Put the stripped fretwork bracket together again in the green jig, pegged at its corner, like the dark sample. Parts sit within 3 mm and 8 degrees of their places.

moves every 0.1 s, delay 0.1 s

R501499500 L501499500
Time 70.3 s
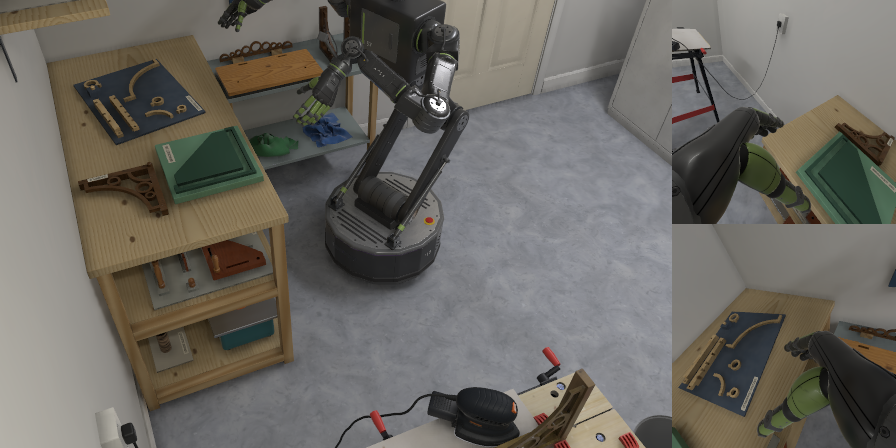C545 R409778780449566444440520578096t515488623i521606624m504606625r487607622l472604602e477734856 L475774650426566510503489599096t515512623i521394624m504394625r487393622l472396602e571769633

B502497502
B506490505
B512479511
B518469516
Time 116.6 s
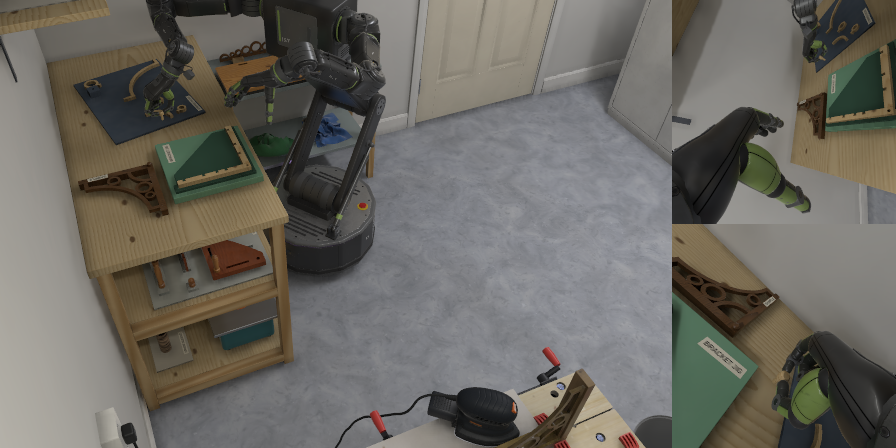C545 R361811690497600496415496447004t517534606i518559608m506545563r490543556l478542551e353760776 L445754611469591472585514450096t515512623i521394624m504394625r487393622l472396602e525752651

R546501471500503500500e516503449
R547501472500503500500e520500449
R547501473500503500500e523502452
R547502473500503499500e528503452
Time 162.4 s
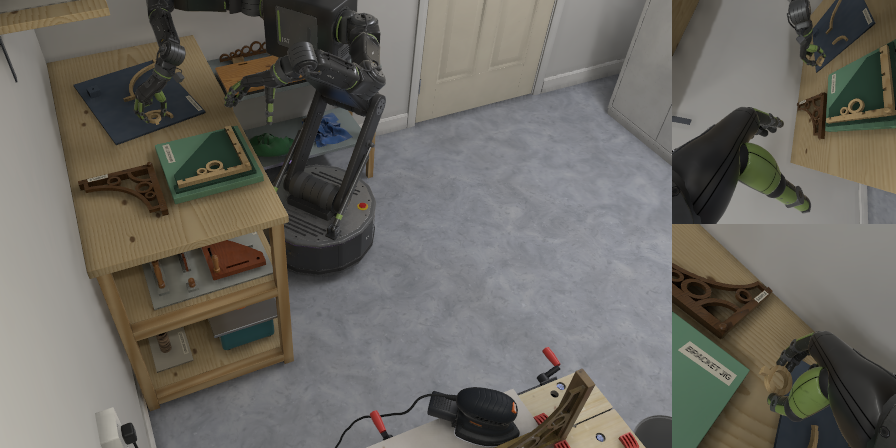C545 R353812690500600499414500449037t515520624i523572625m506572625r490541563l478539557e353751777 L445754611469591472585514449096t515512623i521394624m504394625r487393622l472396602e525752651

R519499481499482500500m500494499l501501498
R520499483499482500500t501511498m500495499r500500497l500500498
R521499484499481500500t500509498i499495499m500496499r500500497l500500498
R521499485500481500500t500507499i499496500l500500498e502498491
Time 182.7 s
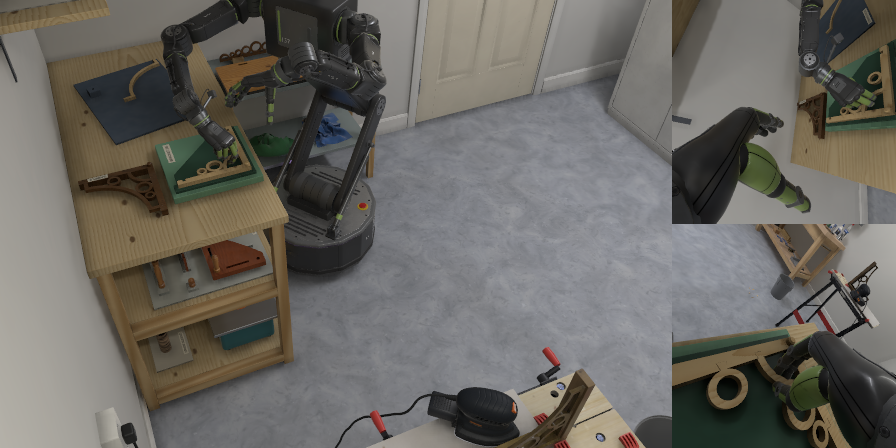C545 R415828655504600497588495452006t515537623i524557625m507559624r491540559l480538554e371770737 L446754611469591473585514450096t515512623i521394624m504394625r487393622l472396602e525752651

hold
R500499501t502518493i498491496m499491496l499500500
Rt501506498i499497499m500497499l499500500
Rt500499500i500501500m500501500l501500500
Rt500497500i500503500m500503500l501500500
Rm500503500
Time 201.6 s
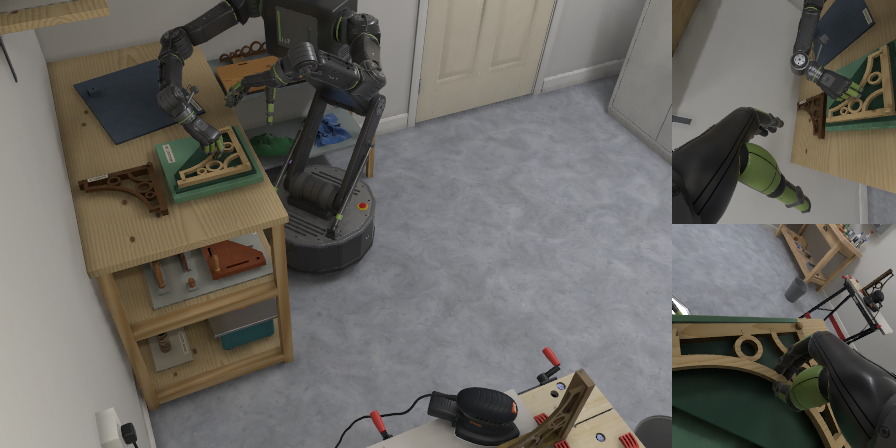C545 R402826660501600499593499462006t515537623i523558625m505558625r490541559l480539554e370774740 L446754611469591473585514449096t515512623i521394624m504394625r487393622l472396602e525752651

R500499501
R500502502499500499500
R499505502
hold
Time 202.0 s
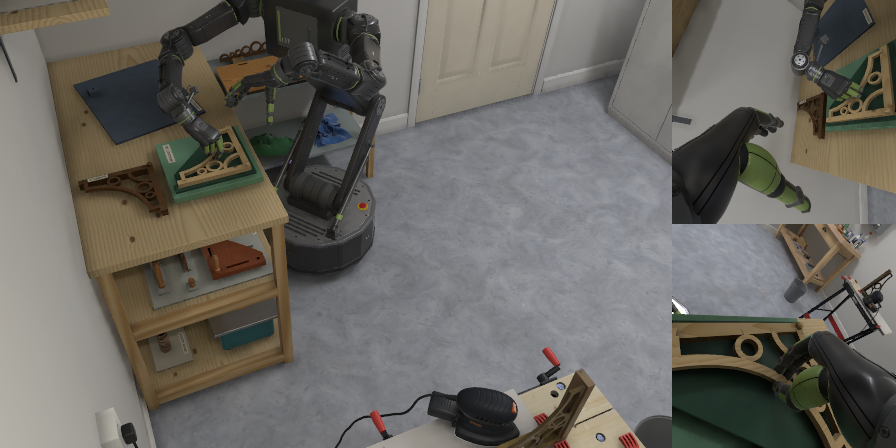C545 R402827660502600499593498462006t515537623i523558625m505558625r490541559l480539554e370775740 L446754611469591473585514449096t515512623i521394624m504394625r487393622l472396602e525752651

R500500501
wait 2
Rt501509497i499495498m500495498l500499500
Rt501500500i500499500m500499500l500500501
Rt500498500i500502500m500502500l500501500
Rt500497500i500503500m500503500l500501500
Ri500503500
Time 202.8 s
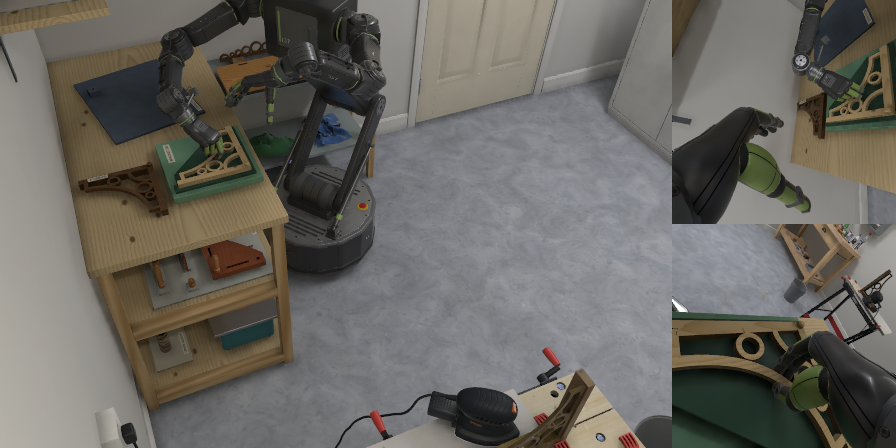C545 R402828660502600499593498462011t515535624i523560625m505560625r490541559l479539554e370776741 L446754611469591473585514449096t515512623i521394624m504394625r487393622l472396602e525752651

Rm500502500
R500492501t500498500r500500502l500500502
R500480501t500498500r500500503e498488499
R501466504497500501500t500497500m501501500r500500504
R502455510494500501500i500501500r500500503l500500502
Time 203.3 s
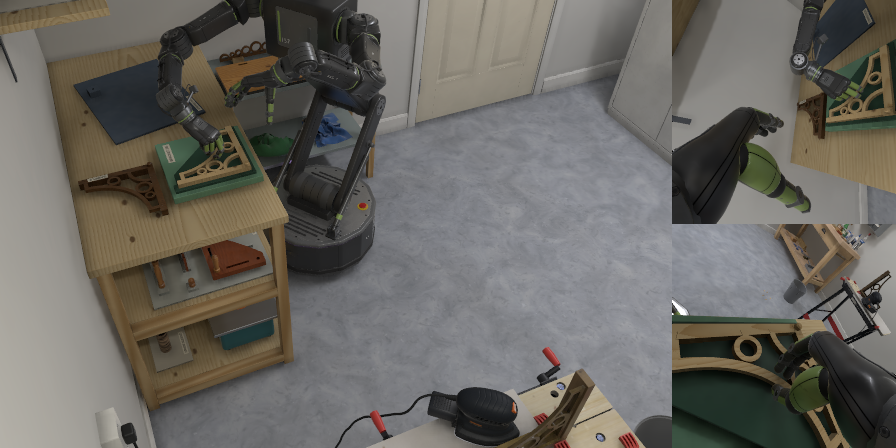C545 R402824660502600499593498462015t515533624i523562625m505562625r490541560l479539556e369773741 L445754611469591473585514449096t515512623i521394624m504394625r487393622l472396602e525752651

R504454519490500502500r499500503
R506460527486500503500t500499501l500500502
R506468532483500503500r500500502e477490543
R506474533482500503500r500500502l501500502
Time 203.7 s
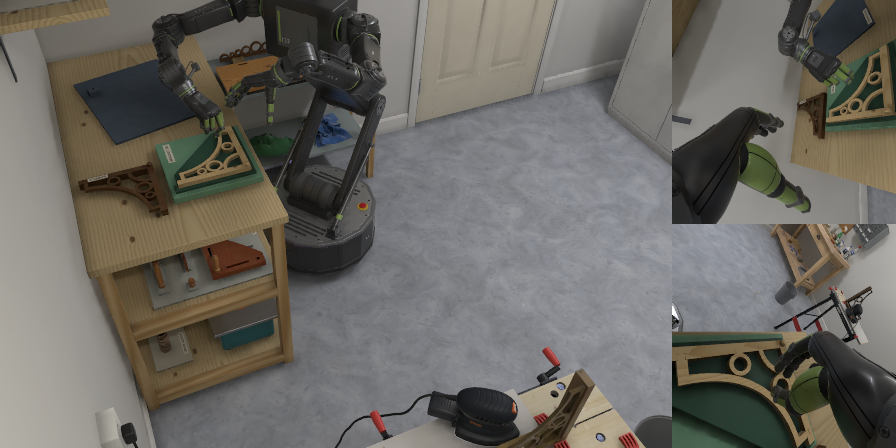C545 R404806666498599484593496463017t515530624i523563625m506563625r490541564l478539558e361767752 L446754611469591473585514449096t515512623i521394624m504394625r487393622l472396602e525752651

R507480531484500503500
R507483526487500503500
R505488517491500502500
R503495508
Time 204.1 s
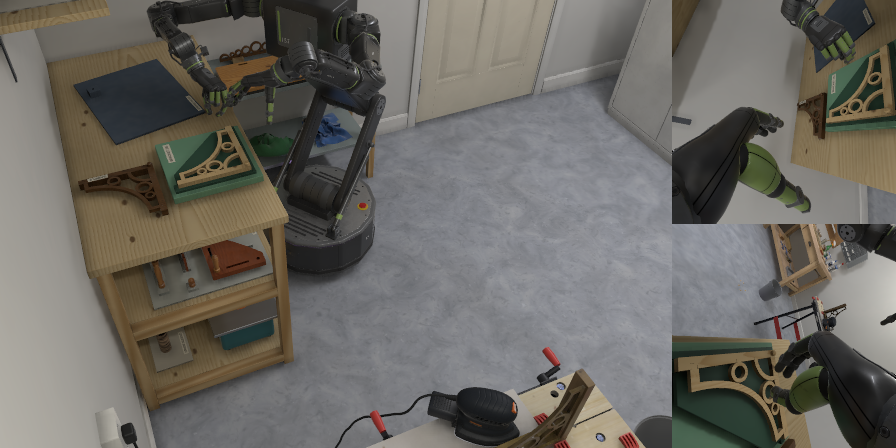C545 R406797678493592461593492464018t515530625i523563625m506563625r490541566l479539560e354764770 L445753611469591472585514449096t515512623i521394624m504394625r487393622l472396602e525752651

R501499502499499500500
hold
R500499500500500500500
hold
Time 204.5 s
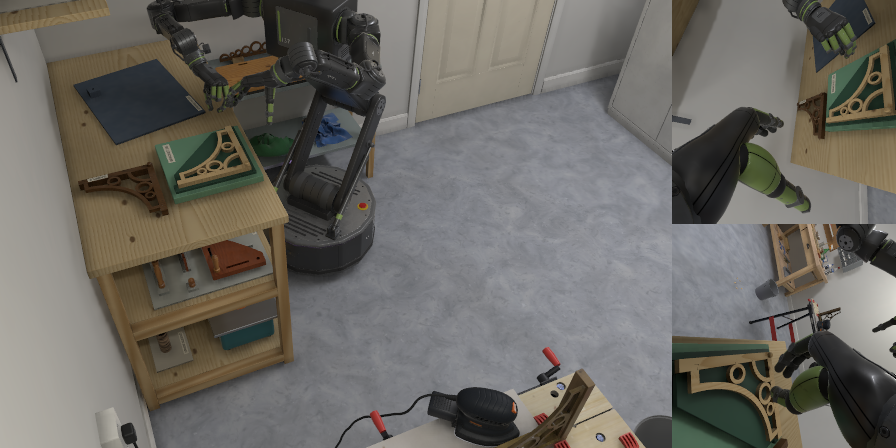C545 R407796680493590457593491465018t515530625i523563625m506563625r490541566l479539560e354764772 L445754611469591473585514449096t515512623i521394624m504394625r487393622l472396602e525752651

hold
hold
hold
hold
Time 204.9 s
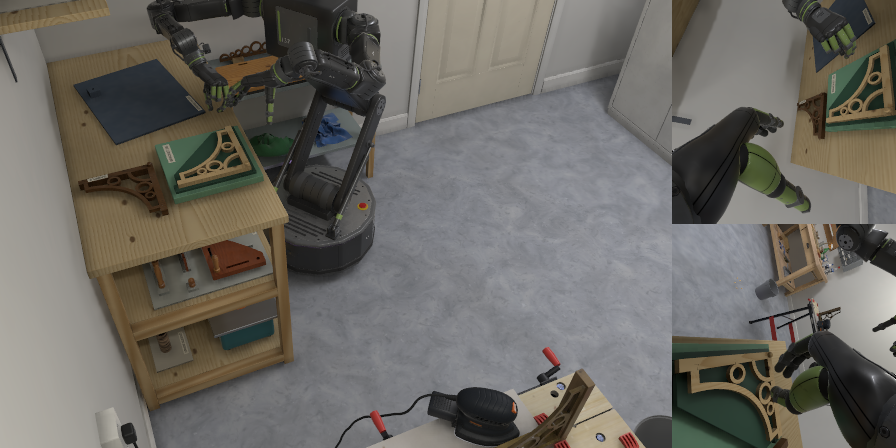C545 R407795680493590457593491465018t515530625i523563625m506563625r490541566l479539560e354764772 L445753611469591472585514449096t515512623i521394624m504394625r487393622l472396602e525752651

hold
hold
hold
hold
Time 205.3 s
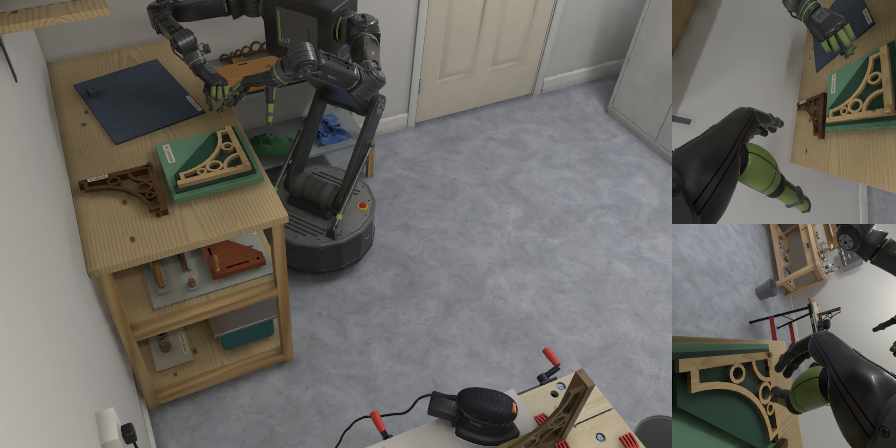C545 R407796680493590457593491465018t515530625i523563625m506563625r490541566l479539560e354764772 L445754611469591473585514449096t515512623i521394624m504394625r487393622l472396602e525752651

done
